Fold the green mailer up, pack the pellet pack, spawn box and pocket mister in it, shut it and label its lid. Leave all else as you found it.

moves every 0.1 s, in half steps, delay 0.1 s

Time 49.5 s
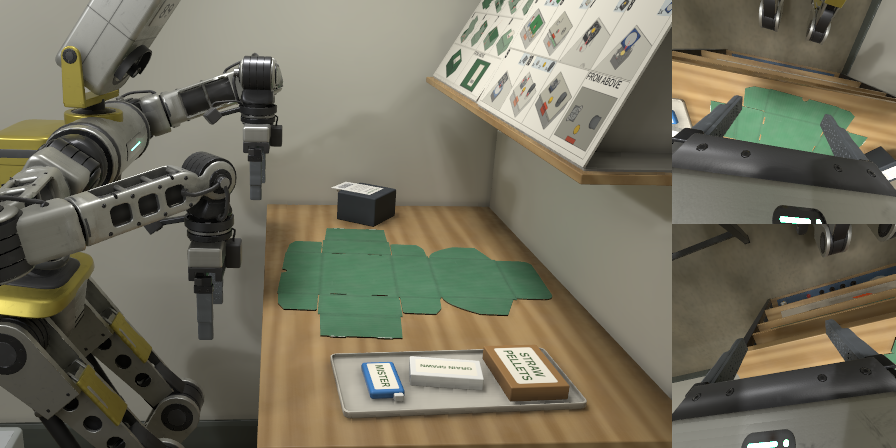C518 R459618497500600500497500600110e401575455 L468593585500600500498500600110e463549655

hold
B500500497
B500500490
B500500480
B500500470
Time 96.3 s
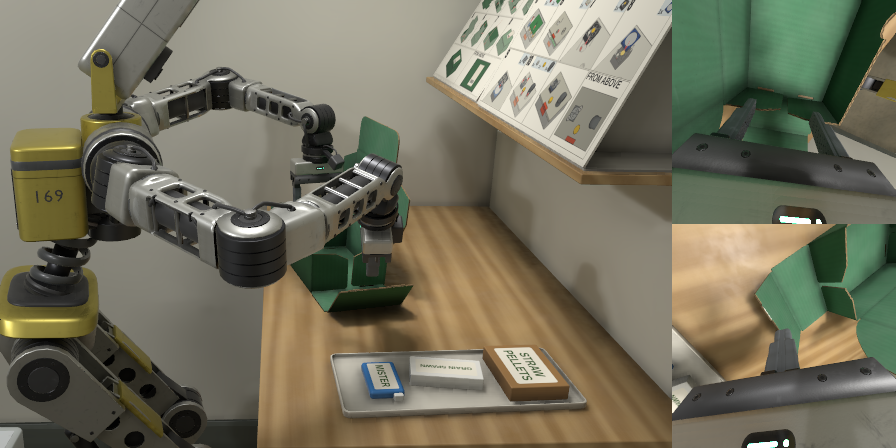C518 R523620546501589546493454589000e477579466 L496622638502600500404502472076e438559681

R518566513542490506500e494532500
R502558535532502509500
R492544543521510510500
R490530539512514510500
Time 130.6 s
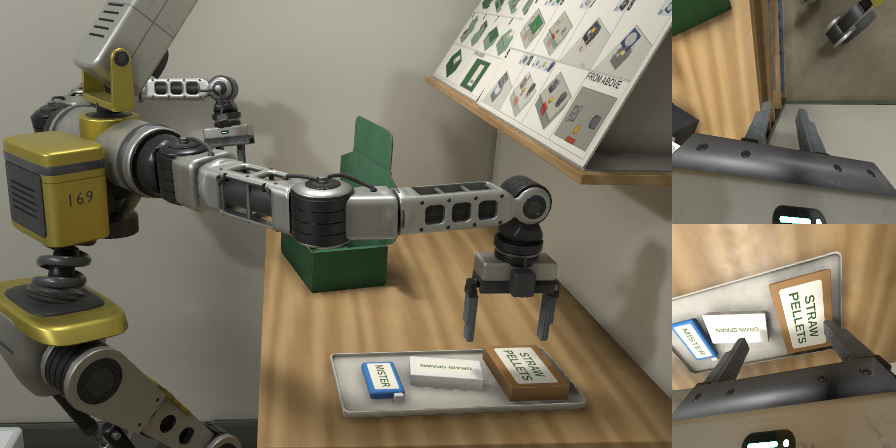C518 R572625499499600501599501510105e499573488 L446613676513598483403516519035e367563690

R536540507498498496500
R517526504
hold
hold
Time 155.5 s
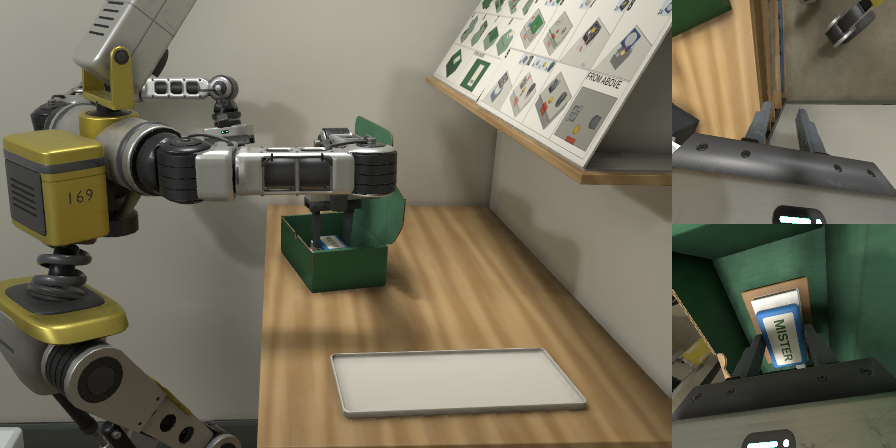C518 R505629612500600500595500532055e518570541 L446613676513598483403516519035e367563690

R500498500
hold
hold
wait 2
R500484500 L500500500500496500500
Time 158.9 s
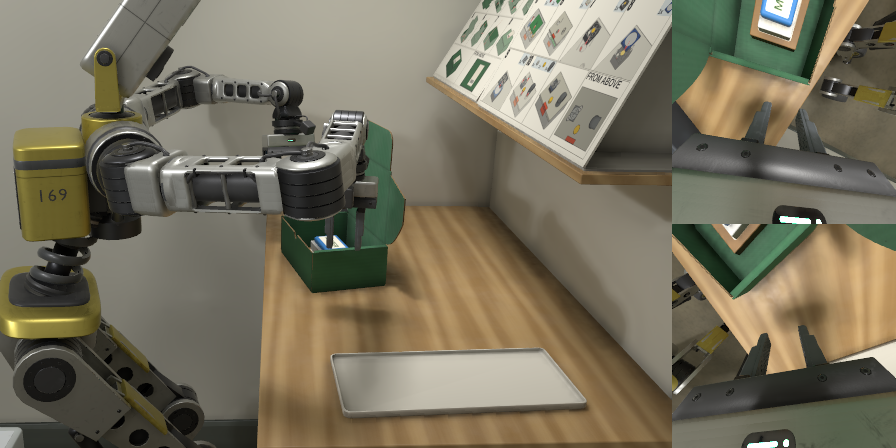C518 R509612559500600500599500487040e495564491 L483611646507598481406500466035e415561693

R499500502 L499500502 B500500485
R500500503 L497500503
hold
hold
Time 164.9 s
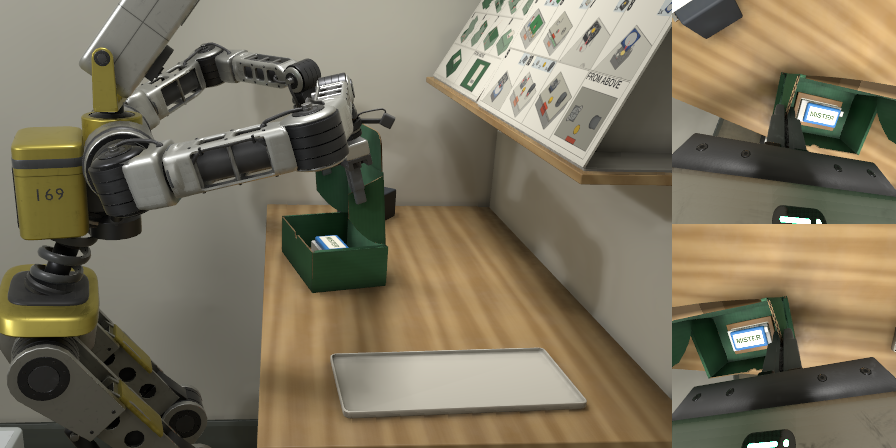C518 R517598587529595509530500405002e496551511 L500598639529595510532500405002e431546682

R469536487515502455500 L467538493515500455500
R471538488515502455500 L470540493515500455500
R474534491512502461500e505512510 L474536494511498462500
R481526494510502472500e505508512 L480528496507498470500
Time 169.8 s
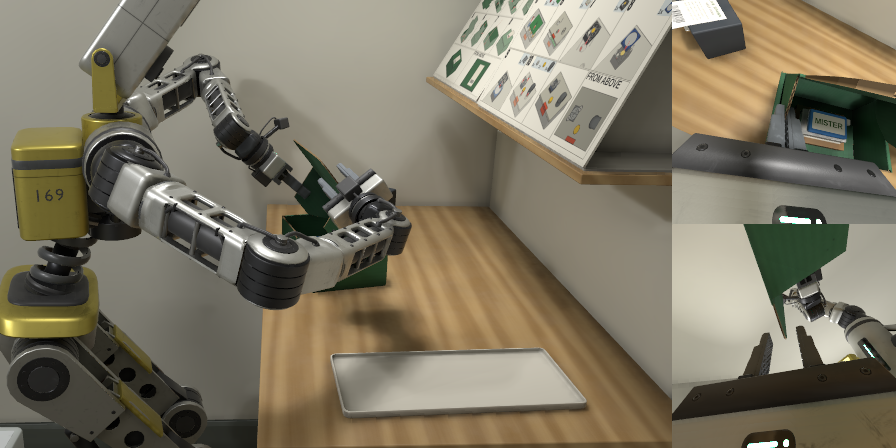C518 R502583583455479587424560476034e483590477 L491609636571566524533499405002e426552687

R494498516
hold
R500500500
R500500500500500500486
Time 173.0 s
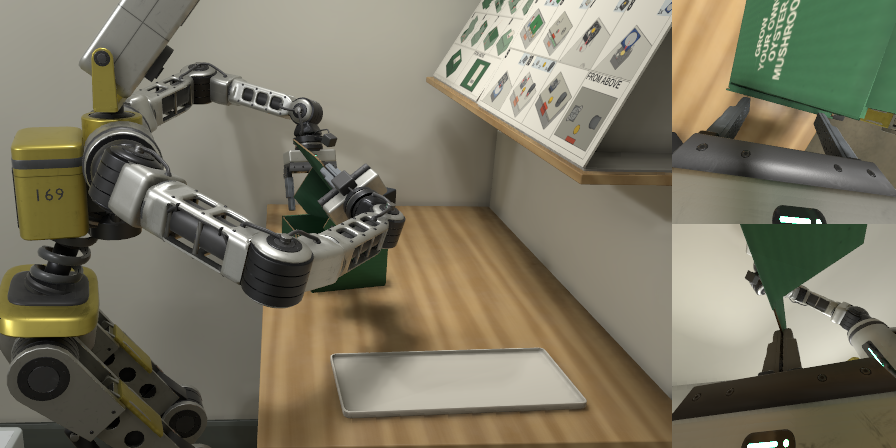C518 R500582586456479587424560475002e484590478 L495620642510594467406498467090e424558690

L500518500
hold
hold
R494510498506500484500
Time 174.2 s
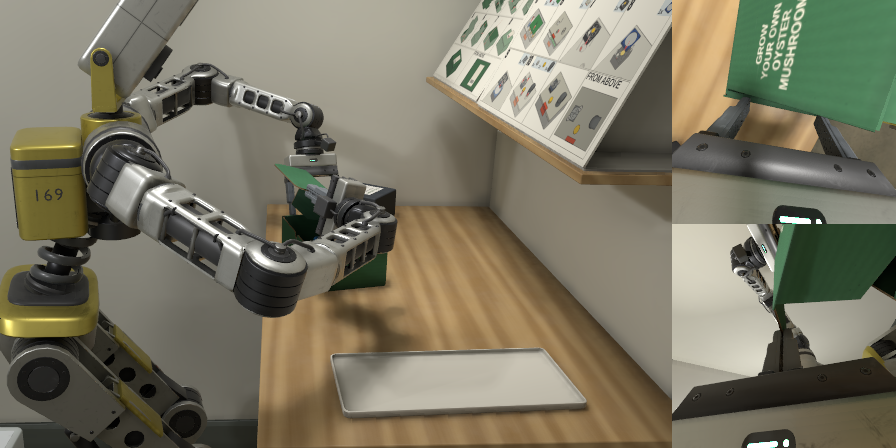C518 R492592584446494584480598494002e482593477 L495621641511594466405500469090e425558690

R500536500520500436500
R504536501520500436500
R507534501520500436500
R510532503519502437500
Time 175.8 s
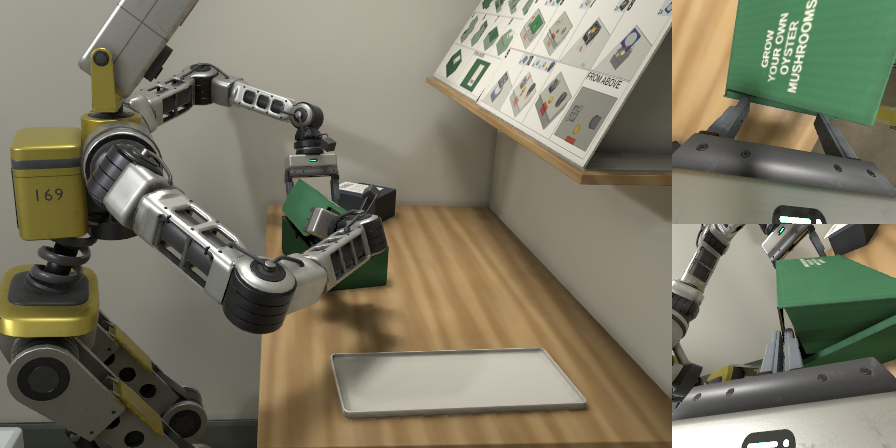C518 R495610584459523588584546527005e479598475 L495621641511594467405500469090e425558690

R498494496499500507500
R507494485499500504500
R515494473
R519494469
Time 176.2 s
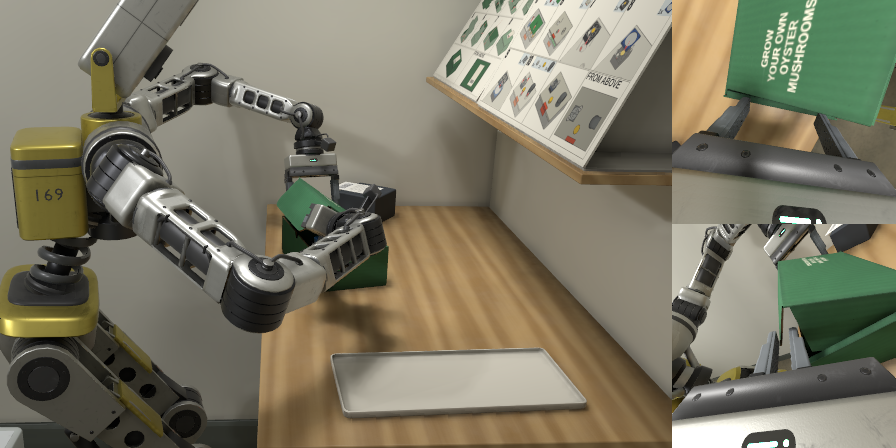C518 R494608583458522588582551527016e478597474 L495621641511594466405500469090e425558690

R516494469
R510496482
R504498495
hold
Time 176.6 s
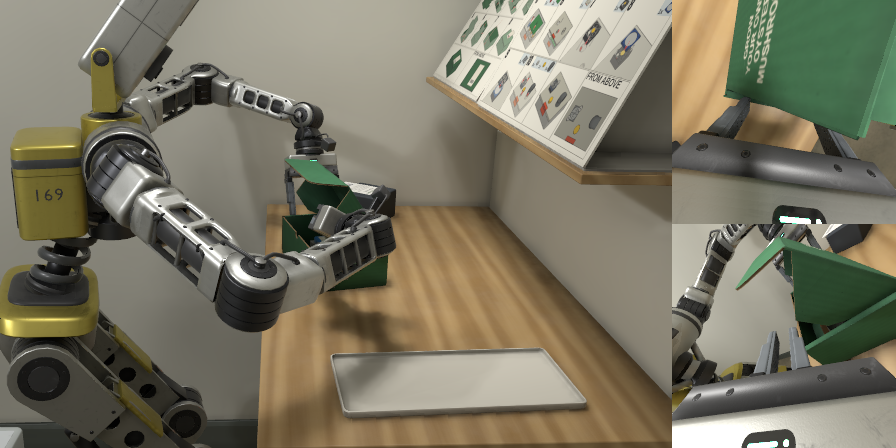C518 R497607576458522588582551527015e477595471 L495621641511594467405500469090e425558690

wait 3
R502502501
R504502501
hold
R502502501
hold
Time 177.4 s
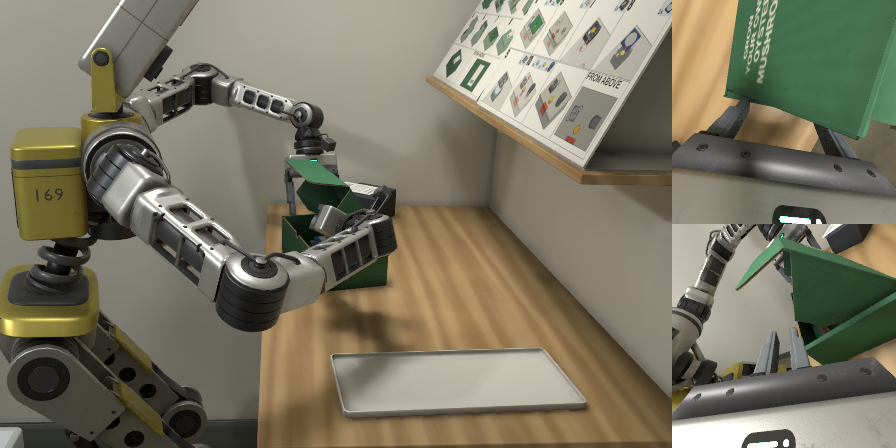C518 R498607577458522588582551527015e477595471 L495621641511594467405500469090e425558690

hold
R501484493488502490508
R499466486475504476520
R496452483466504466500
R497444485459502462511
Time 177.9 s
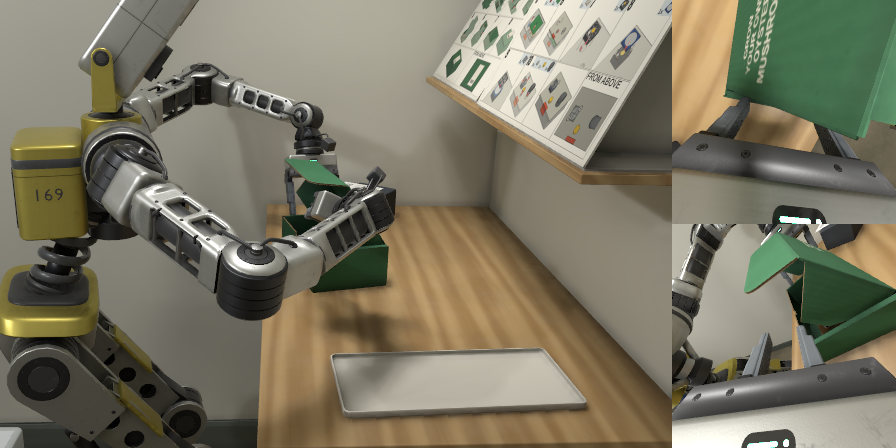C518 R497602574463538585588543519035e477590469 L495621641511594467405500469090e425558690

R497444495456498463500
R498452509454492464511
R499458526453486466500
R500462540451482469510
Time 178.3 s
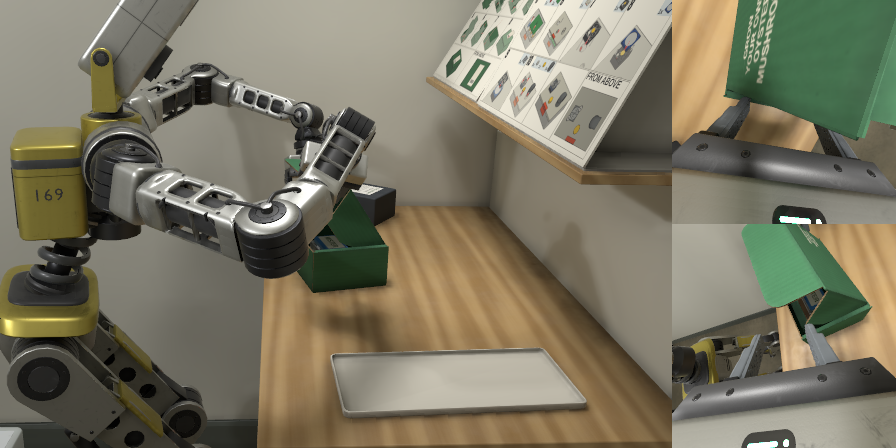C518 R496590574477572565597521512057e483577473 L495621641511594467405500469090e425558690

R503466549449480470500
R507472556451480471506e540416629
R516482568451480474500
R524492580453482478503
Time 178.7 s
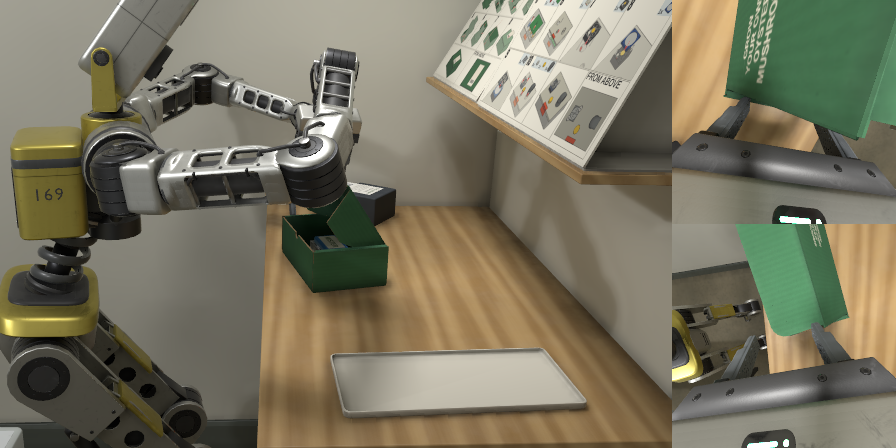C518 R498583585489595530598504522073e495561499 L495621641511594467405500469090e425558690

R525500582459486484500
R523504569466490487500e476450618
R516506540482494493500e478464566
R507504514
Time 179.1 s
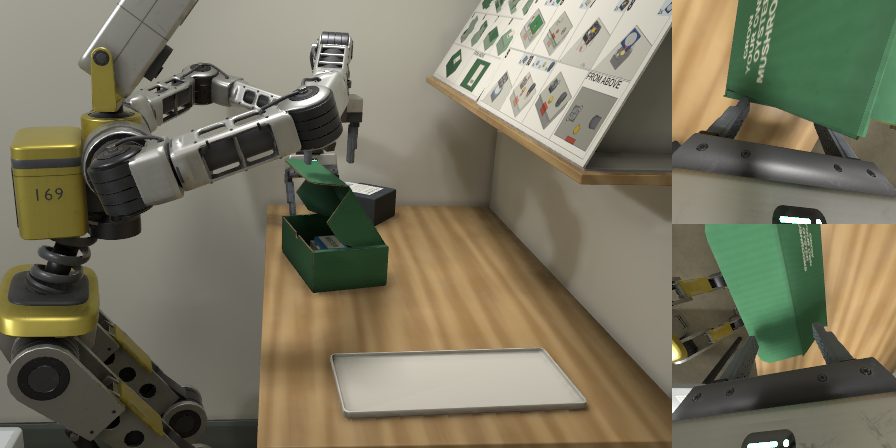C518 R502582601500600500595501530076e494548530 L495621641511594466405500469090e425558690

hold
hold
R506520502500500500500
R510540503500500500496
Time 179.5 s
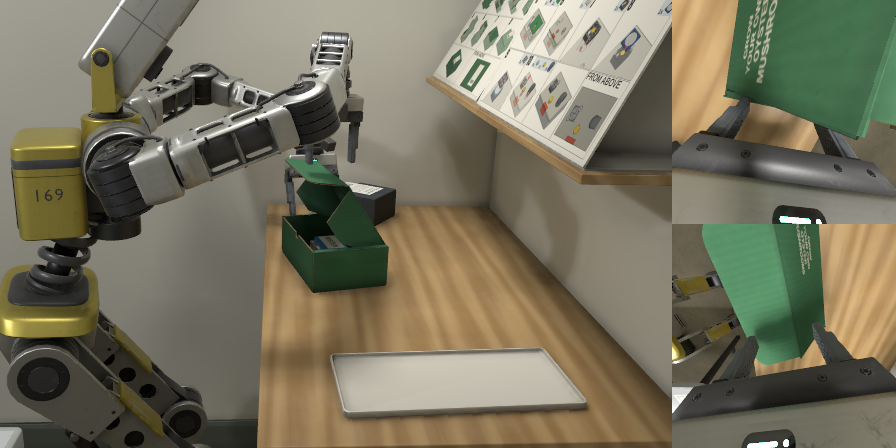C518 R503583602500600500595500531076e493546533 L495621641511594467405500469090e425558690

R504550501
R494548498500500500494
R490548497501500496500
R488548495503500490493
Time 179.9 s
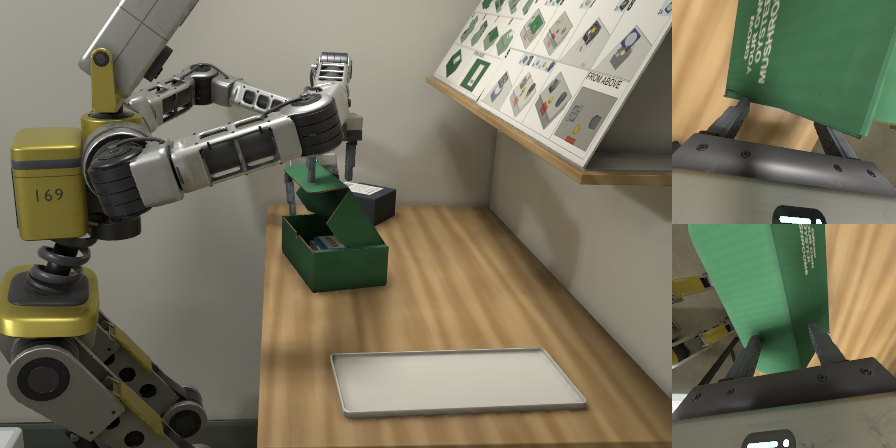C518 R502593601500600500595500531067e495551531 L495621641511594467405500469090e425558690

R490548497506500484500
R494542498507500477495
R498532499509500471500
R502526501509500468495
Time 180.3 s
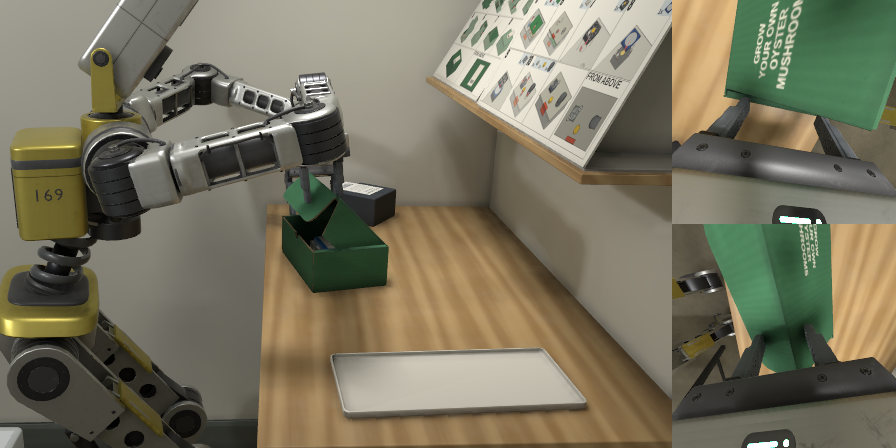C518 R500602601515599505594484530055e496553527 L495621641511594467405500469090e425558690

R502522501510500467500
R502522501511500465496
R500524500513500463500
R497528500511500465504
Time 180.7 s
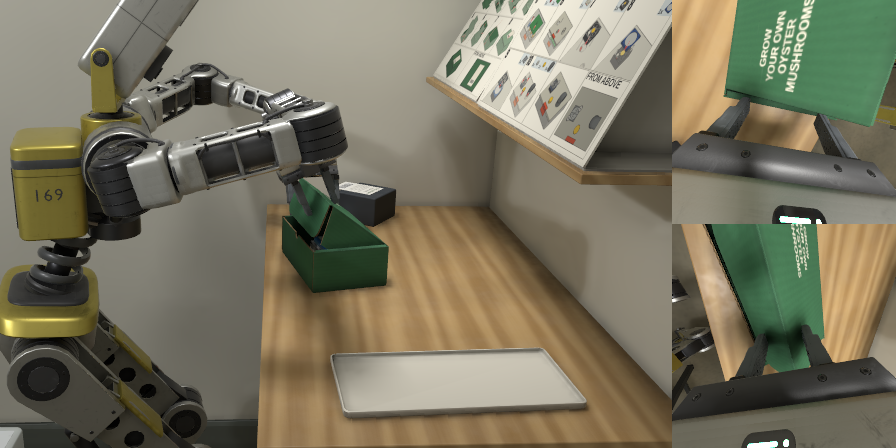C518 R499606601540591513586458528047e496552524 L495621641511594467405500469090e425558690

R493536496510500469500
R488542495508500475505
R484540494502502491500
R484534494498502506503
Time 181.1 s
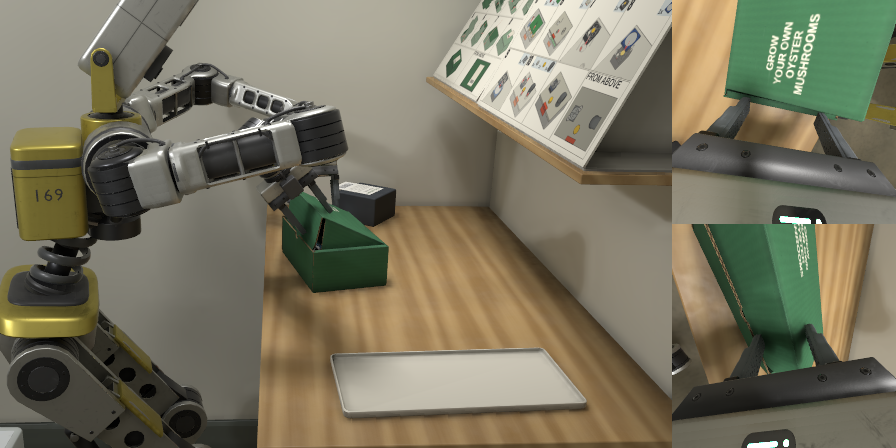C518 R496613600558579519576439524057e496554526 L495621641511594467405500469090e425558690

R481526494493500520500
R481518494488500532500
R484514494487500537500
R485516496489498538505
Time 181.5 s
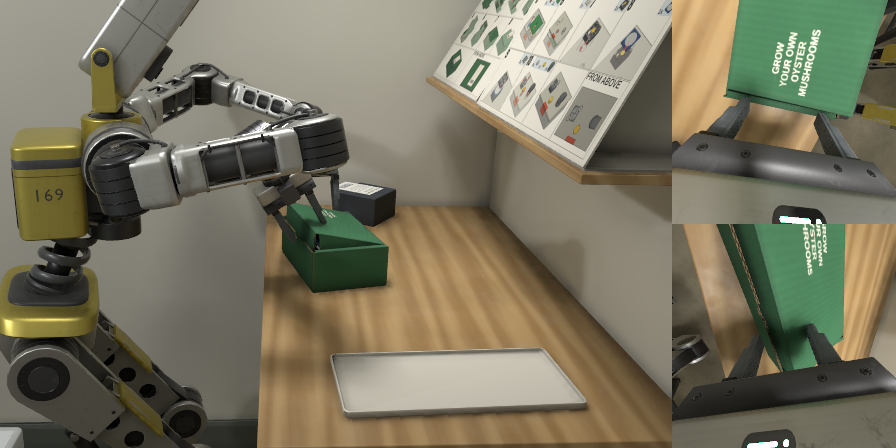C518 R493618598544589514585454527061e497557526 L495621641511594466405500469090e425558690

R487516497490498536500
R491518498490500533500
R496520499491500526500
R498520499493500518500
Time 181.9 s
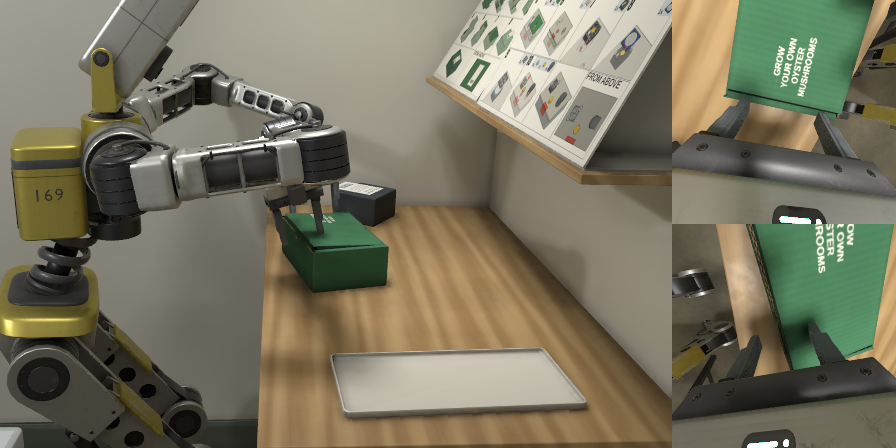C518 R490621597519598507593480530066e498561524 L495621641511594467405500469090e425558690

R500514500497500510500
hold
hold
R502486501 L499498502
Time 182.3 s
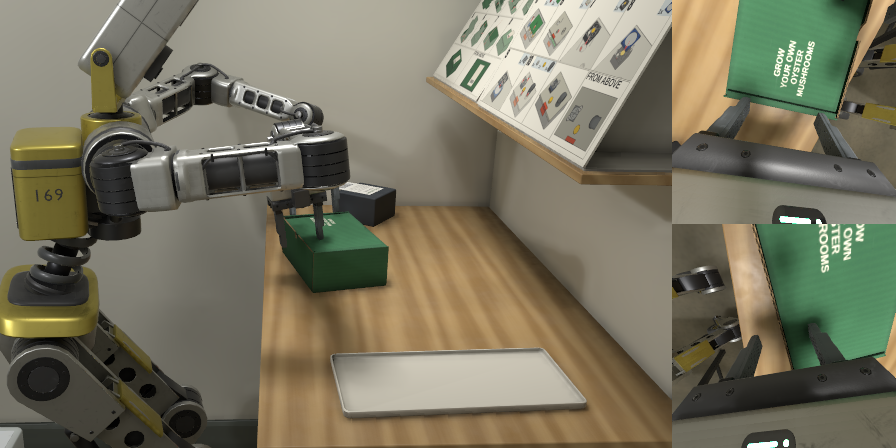C518 R490623597513599505594486531066e498563525 L495621641511594467405500469090e425558690

R503466500499504502496 L499478504503500500488
R513452498502512504500 L501460508503502497500
R521450494503522505492e497476485 L501454514505502494477
R533460492505536510500e497478482 L505468525509504489500
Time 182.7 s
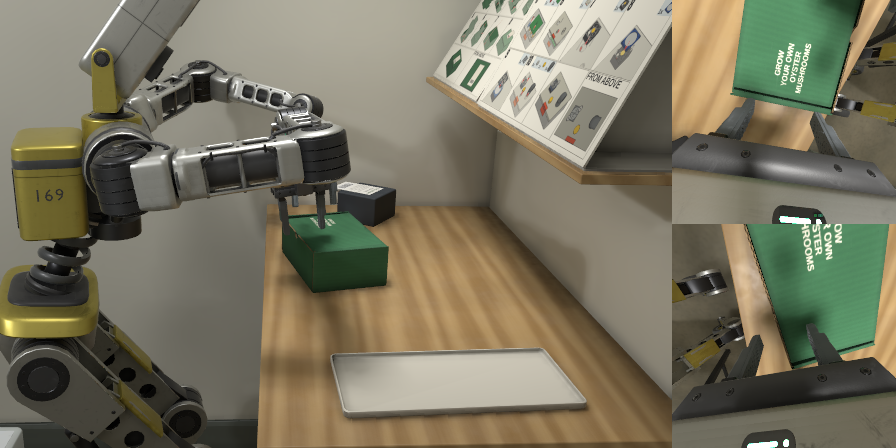C518 R491615597511599505596488524055e498560524 L495616643512594468405502470063e424556690

R543470489507546511496e500492479 L506482539510506485485
R547478488507550514500e501502477 L506492555512510479500
R546486489507550514500e500500482 L507496572519512471495
R540492490507544511500e500502482 L507502590524514465500
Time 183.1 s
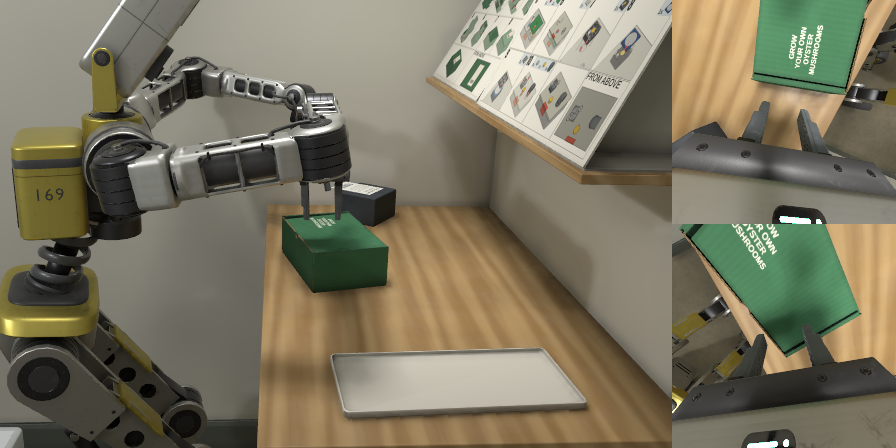C518 R501609595504600507599497489051e498558519 L496612653523594476404517477035e418555692

R536496491507540511500 L507504603528518461497
R536500491505538510500 L508506609529518456500
R536502491505538510496 L508506611530518455500
R535502490505538510500 L511508611530518455500
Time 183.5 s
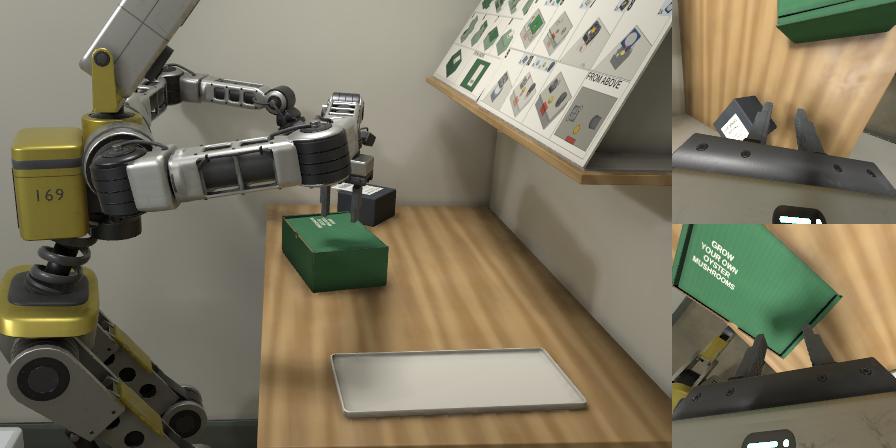C518 R509608593499599511591506459049e498559516 L498613676550586490413549496032e403560697

R537502490507540511493 L516512608529518456500
R539502491507540511500 L523516606526518460500e463524503
R536504491505540510495 L527520601525516464500e483518501
R531504492504534508500 L524520586522512468500e497514500
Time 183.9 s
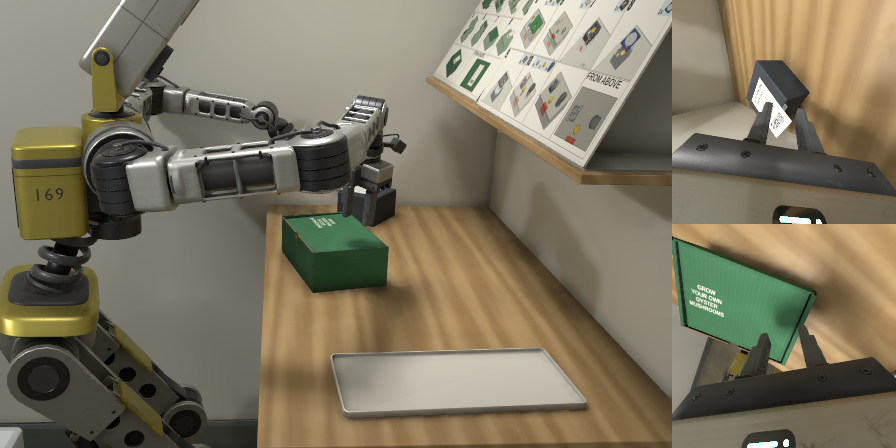C518 R517608591495598517574515434035e498561513 L502615699574567498434573520032e391567699

R525504492505528507500 L520516566516510475500
R517502496505516504500 L512508539510506485500
L504504514
L502500501
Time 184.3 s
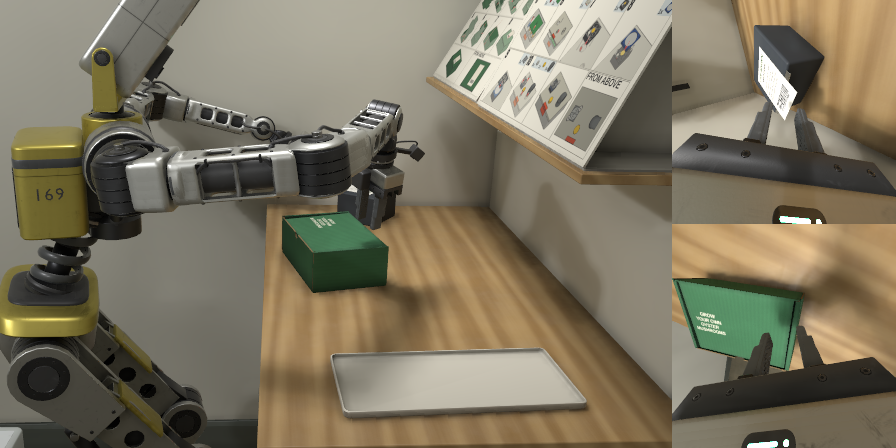C518 R522609589493598520560520423035e498562512 L505618712583555500448579532032e391570699

hold
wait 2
R497498500
L500500497
hold
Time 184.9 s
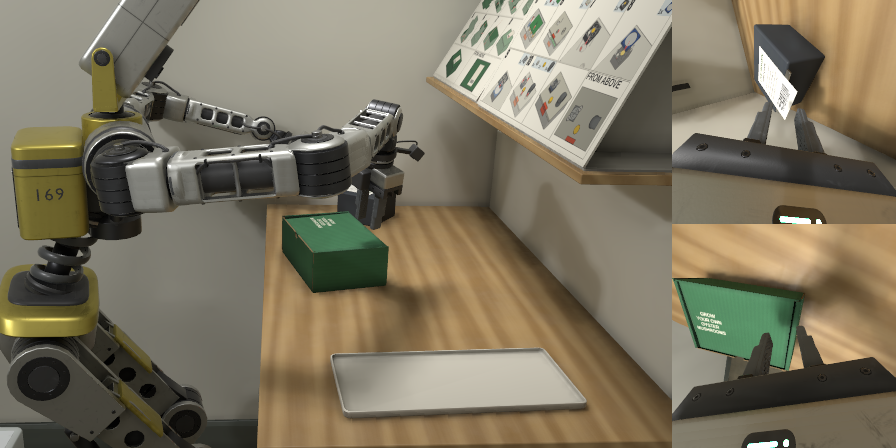C518 R522609589494598520561520423035e498562512 L505618712583555500447579532032e391571699

hold
hold
L510506501
L518514500
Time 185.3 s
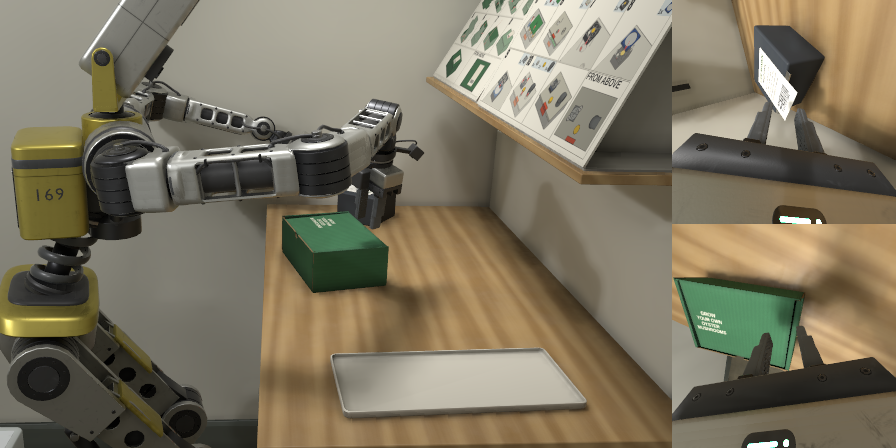C518 R521609589494598520561520423035e498562512 L506618711583555500448579532032e391570699

L524518499
L526518501
L526514501
L520512498
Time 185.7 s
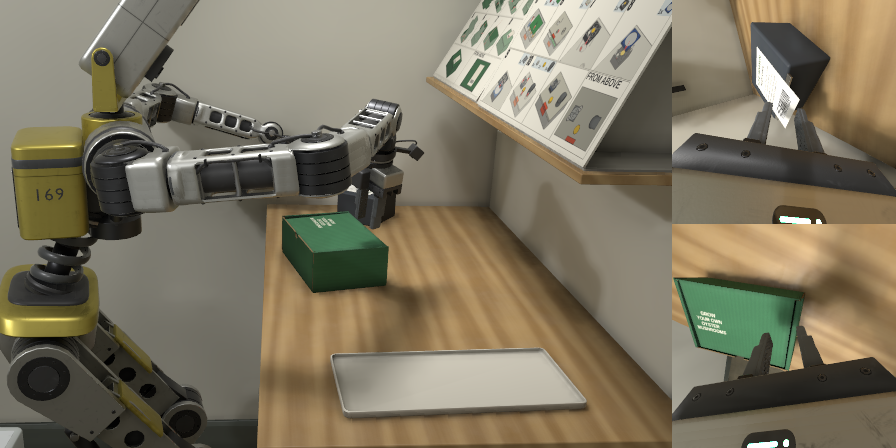C518 R521609589494598520561520423035e498562511 L511622711583556500447579532032e396571699

L510506501
hold
L500500500
L500500500500500500489
